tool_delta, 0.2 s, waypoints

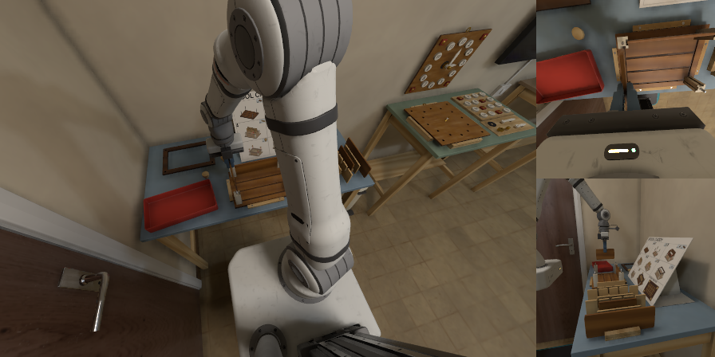R -139 558 445, 0 100 -1, 97 0 26, 4. Base. Camera 738, 0 83 56, 100 0 0

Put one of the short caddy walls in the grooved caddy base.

R500500519500500500496
